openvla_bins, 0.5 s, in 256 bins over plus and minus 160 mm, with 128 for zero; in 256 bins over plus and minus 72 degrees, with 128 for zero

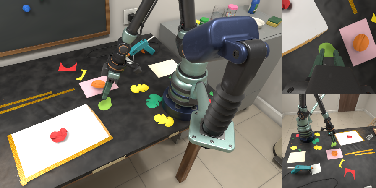R -143 -2 876, -37 68 64, -4 -70 72, 24. Camera 675, 7 -72 -69

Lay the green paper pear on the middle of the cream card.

126 149 143 128 127 127 78
